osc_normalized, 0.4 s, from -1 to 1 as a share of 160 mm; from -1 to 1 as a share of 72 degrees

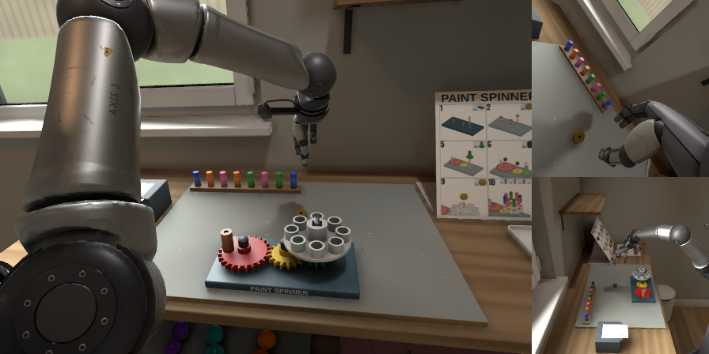R 430 -492 186, 2 -2 -100, 95 -31 2, 43, tips 12 11 105, 20 67 105, 5 67 106, -9 34 55. Base. Camera -146 -245 435, 87 -25 -43, -30 -95 -6

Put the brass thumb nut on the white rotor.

[0.002, 0.009, -0.004, 0.005, 0.002, 0.005, -0.08, 0.000, 0.000, 0.000, 0.000, 0.000, 0.000, 0.000, 0.000, 0.000, 0.000, 0.000, 0.000, 0.000, 0.000, 0.000]
